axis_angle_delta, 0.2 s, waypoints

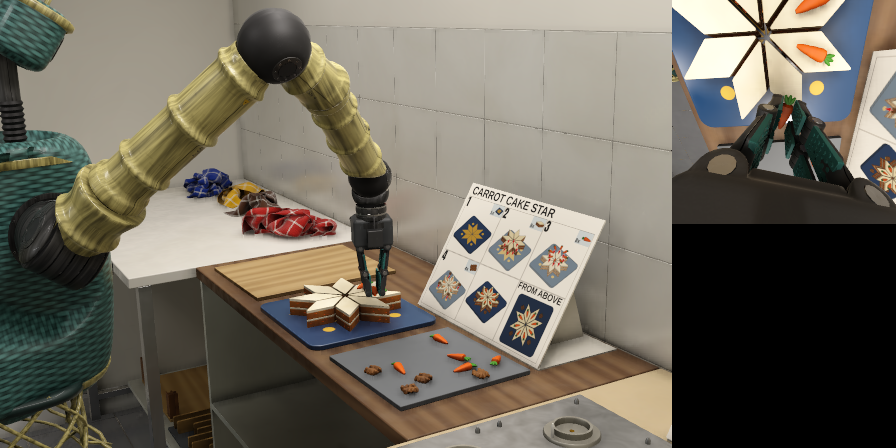R 675 -275 97, 0 0 -100, 91 -41 1, 15. Base. Camera -271 -1744 677, 49 84 -25, 86 -51 -4

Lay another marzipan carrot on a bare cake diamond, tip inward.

position: 0.6 5.2 0.0; rotation: 0.13 0.28 -0.95 0.8; gripper: 1.3
base: 0.0 0.0 0.0
